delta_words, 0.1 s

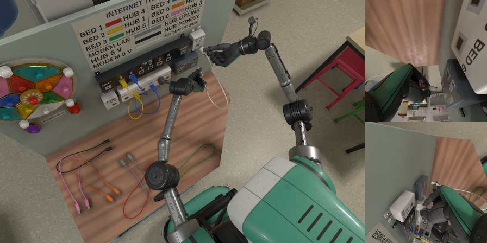R 164 748 627, -100 5 -2, 4 99 12, 0, tips 17 36 125, 17 58 126, 7 45 62, -10 43 56, -22 42 51. L 158 881 622, 45 6 89, -22 -96 18, 0, tips 11 -35 125, 16 -55 126, 6 -45 64, -10 -42 56, -22 -42 51. Base. Camera 1099, 9 92 39, 100 -9 0

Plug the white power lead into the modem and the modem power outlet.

R left 1t501514495i501485494r500500500l500500499 L left 1 down 1 tipaway 0 close 1t505477491i504521491m500500500r500500500l500500500 B500500500
